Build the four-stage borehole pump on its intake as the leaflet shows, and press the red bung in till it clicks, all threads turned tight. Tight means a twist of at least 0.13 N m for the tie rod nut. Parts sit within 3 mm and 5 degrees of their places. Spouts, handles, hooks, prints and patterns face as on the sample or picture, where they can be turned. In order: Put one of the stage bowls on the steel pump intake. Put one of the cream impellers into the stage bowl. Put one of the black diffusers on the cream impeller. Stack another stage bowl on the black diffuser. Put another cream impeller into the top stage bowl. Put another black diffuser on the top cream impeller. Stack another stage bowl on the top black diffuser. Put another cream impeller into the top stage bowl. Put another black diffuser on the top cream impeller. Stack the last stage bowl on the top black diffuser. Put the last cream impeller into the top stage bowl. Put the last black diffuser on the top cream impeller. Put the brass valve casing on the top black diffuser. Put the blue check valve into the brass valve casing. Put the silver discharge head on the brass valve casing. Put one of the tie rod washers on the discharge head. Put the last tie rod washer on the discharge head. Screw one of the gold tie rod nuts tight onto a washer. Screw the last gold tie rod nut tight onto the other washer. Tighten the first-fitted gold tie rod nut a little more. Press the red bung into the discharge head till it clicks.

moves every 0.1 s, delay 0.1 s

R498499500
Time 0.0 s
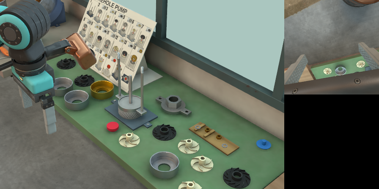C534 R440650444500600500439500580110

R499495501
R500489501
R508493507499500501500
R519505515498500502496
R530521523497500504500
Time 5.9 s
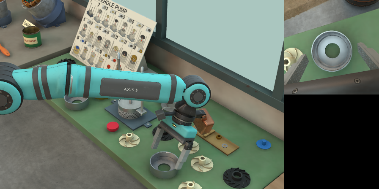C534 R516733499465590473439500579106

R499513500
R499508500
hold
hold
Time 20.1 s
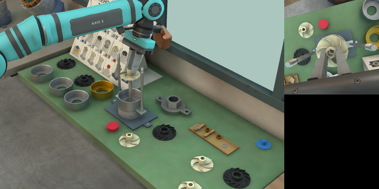C534 R488697572473593476434500575018

R498505500
R498503500
hold
hold
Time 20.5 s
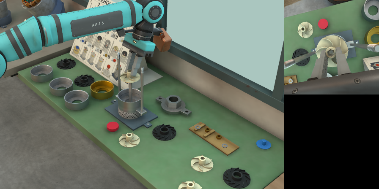C534 R488699572473593476433500575018

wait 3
R499499501
R499499501500500501500
hold
hold
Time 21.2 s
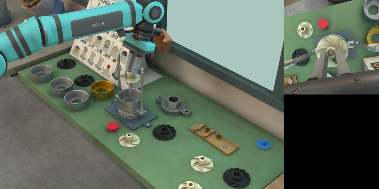C534 R488700572472593475433500575018

hold
R498506501
R498515501
R498524501
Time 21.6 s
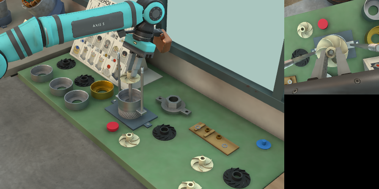C534 R488701572472593475433500575018

R498529501500500500500
R498532501
R498533501
R498533501
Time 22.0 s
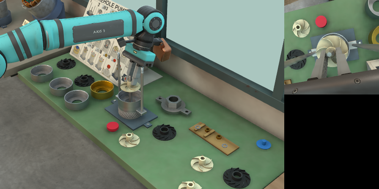C534 R488709572472593475433500575018

R498532501
R498529501
R498524501
R498517501
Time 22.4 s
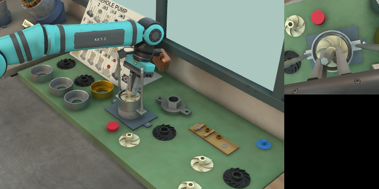C534 R488721572472593475433500575018

R498512501
hold
hold
hold
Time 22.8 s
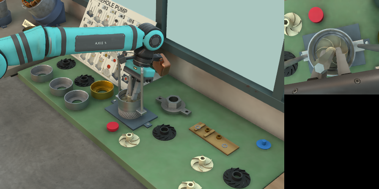C534 R488725572472593475433500575018

hold
R499498500
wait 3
R498498500500500500512
hold
hold
R499499500
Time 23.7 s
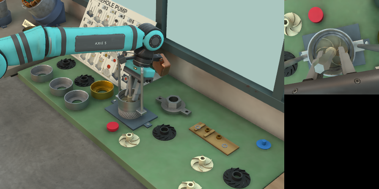C534 R487725572472593475433500575030

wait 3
R502488504
R505476507
R511459511500501500500
R516448510499503500514
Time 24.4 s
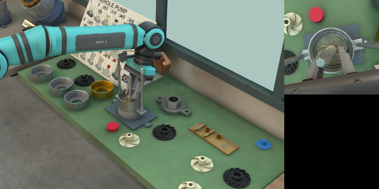C534 R488723573472593475433500575030

R525446500501505499500
R533454487502507497500
R537473469502508497500
R538493456501509498500
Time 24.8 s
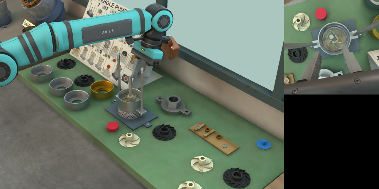C534 R496706574472593477437500578044

R535512449500509500500
R531525448498508503500
R526535451496506505500
R521543455495503507500
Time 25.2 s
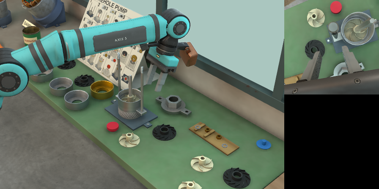C534 R508708559470594481445500584044

R516550463496501506500
R512552471497500504500
R507545481
R503534490
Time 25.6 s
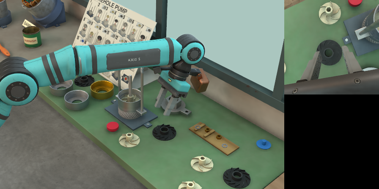C534 R515724546463590478447499585044

R500520495
hold
hold
hold
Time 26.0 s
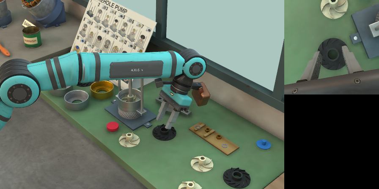C534 R516733543463590477447500585044

hold
R499505501
R499512501
R499516500
R499516500
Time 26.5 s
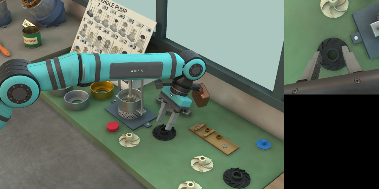C534 R516735543463590477447500585044

R499510500
hold
hold
R499499500500500500481
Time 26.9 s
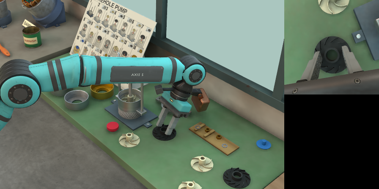C534 R516739543463590477447500585044

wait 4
R498498500500500500493
R498498500500500500504
hold
hold
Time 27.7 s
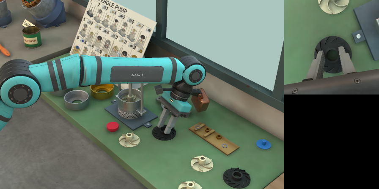C534 R516739543463590477447500585031

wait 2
R499487500
R499473500
R499455500500500499500
R499441500501500498500
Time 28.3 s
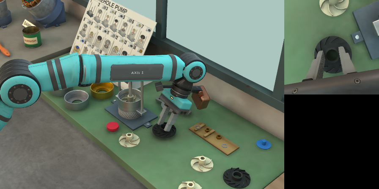C534 R516735543463590477447500585031

R498433501502499496500
R498430502504498493500
R495430503506497490500
R493430503507496489500
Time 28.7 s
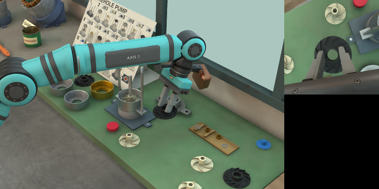C534 R516714543468592479446500584031

R488431504508496488500
R484432505508496489500
R477434507507497490500
R471437509506497491500
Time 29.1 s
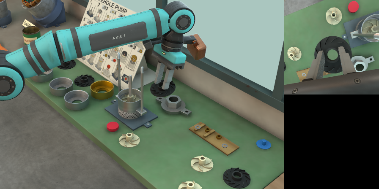C534 R513691545481597487442500582031

R463442513505497493500
R456449517504497495500
R450462524501497499500
R448477532499497501500
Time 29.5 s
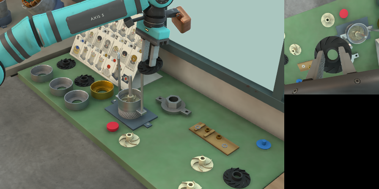C534 R501673549489599492439500580031

R457498541497496504500
R469516548496496505500
R484531548496497506500
R494540543495497507500
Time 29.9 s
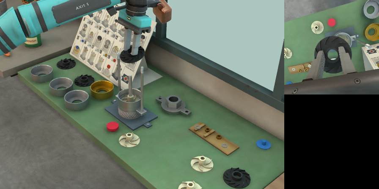C534 R488673562486598487436501577031

R498545528494498508500
R498546514493499508500
R498541503494500507500
R497532500495500506500
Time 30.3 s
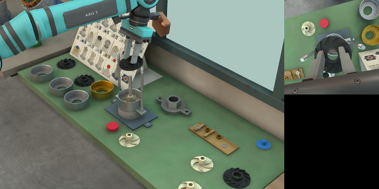C534 R487688571477595480435500576031

R498519500
R498509500
hold
hold
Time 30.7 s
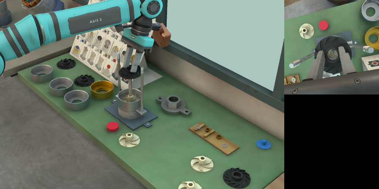C534 R487695571473594477434500576031

hold
R499502500499500501500
R499507500498500502500
R498518499497500504500
R498528499496500505500
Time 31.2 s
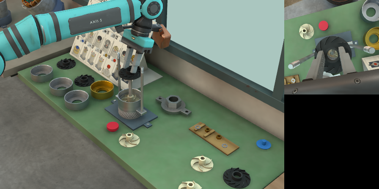C534 R487696571472593476434500576031

R498536499496500505500
R498540499496500503500
R498540499498500502500
R498537500
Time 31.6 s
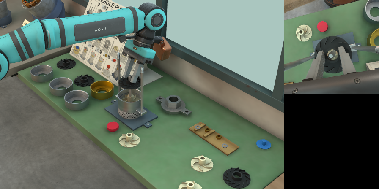C534 R487707571467590472435500576031

R498530500
R498522500
R498515500
R499511500
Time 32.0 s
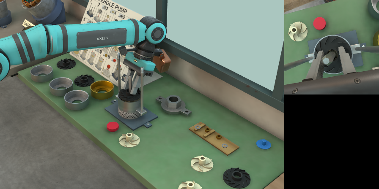C534 R486718571466590471435500576031

R499509500
R499507500
R499504500
hold
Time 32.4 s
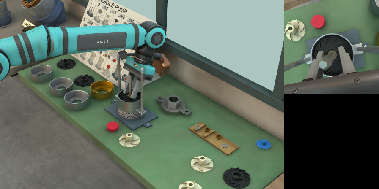C534 R486722571467590471435500576031

hold
R499499500500500500510
R499499500500500500509
hold
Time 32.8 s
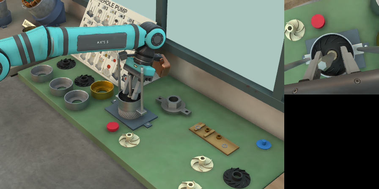C534 R486723571467590471435500576040

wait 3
R503488504
R508475508501501499500
R513458515503505496500
R516446519505510492500
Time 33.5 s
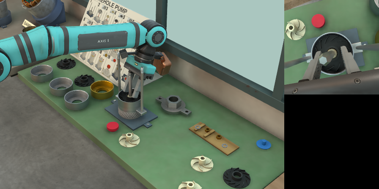C534 R487720572467590472435500576040

R515437522507514490500
R510432522508516489540
R500432521508516488540
R487434519507516488540
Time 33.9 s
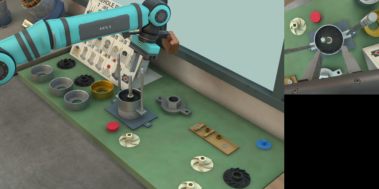C534 R493701578473594482445500584053

R468444515506516487532
R452456510506516487500
R440476505505516487500
R434492502505516487500
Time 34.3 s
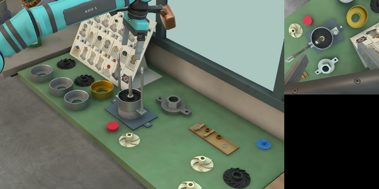C534 R485682584484599493462500592106

R433510501503514488500
R434522500503511490500
R437532501502507494500
R441540502
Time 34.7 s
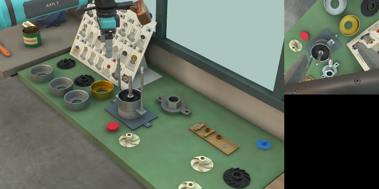C534 R464683584497600499478500598106

R446547504500501499500
R452552505
R458556506
R464560505
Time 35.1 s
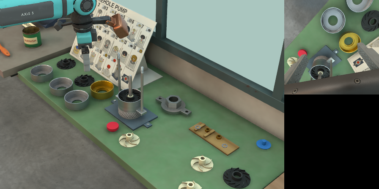C534 R445698585500600500481500598106

R474563504
R485562502
R493552501
R497540500
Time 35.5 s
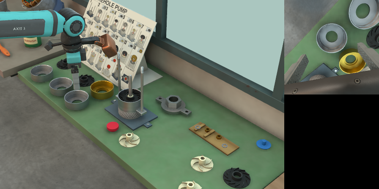C534 R436719587500600500481501598106

R498523499
hold
hold
hold
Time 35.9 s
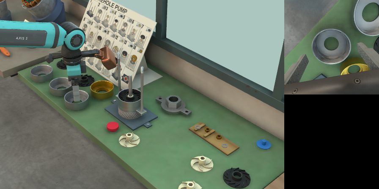C534 R435730587500600500481500598106

hold
hold
hold
R500499499
R501499499
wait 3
R499505500
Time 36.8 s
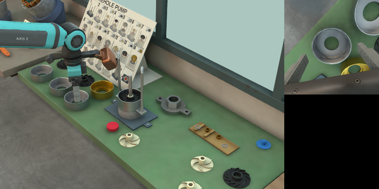C534 R436730587500600500481500598106

R498511500
R498516500
R499517499
R499516499
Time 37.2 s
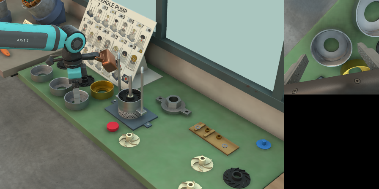C534 R436733587500600500481500598106

R499514499
R499509500
hold
hold
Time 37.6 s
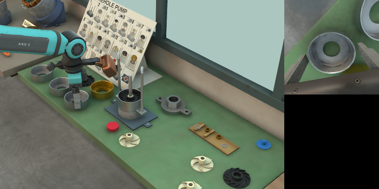C534 R435738587500600500481500598106

R499499499500500500476
hold
hold
hold
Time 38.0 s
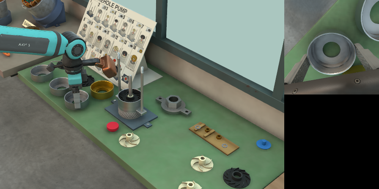C534 R435738587500600500481500598092

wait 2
R500487500
R500474500
R500456500
R500442499501501500500
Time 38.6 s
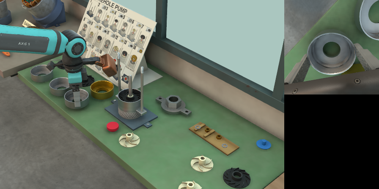C534 R436736587500600500481500598091

R505434497500503500500
R510431496500504500500
R518433494500505500500
R524436492500505500500
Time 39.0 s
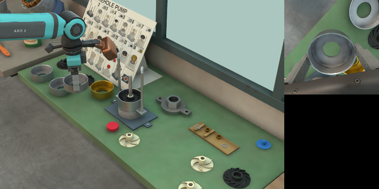C534 R437716586500600500483500599091

R529438490500505500500
R533440489500505500500
R537442488500505500500
R540445487500506500500
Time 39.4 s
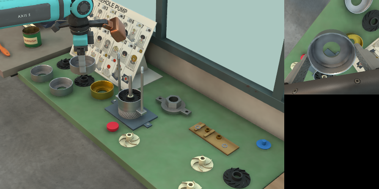C534 R446695584500600500489500599091

R543448486500506499500
R545451485500506499500
R549455484500505500500
R552460483500505500500
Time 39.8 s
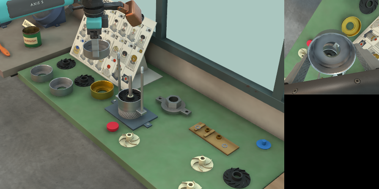C534 R460678580500600500496500600091

R555474482500505500500
R555490482499505500500
R545515485499505500500
R533537489499505500500
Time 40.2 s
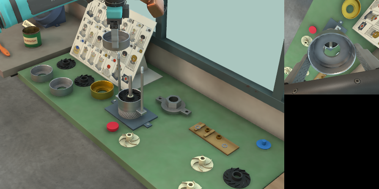C534 R479668574500600500502500600091

R518552494500504499500
R507556497
R501548500
R498536500
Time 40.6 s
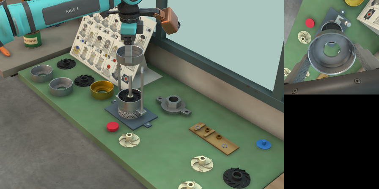C534 R488683571500600500507500600091

R498521500
hold
hold
hold
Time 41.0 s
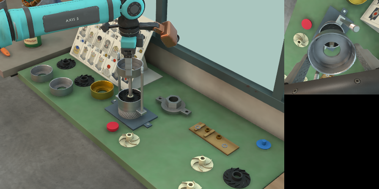C534 R488693571500600500507500600091

hold
hold
hold
R498498501
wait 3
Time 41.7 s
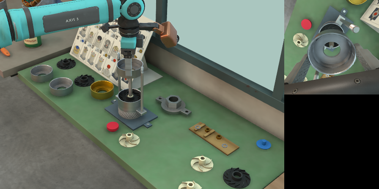C534 R487693572500600500507500600091

hold
R499504500
R499512500
R499525500
R499535500
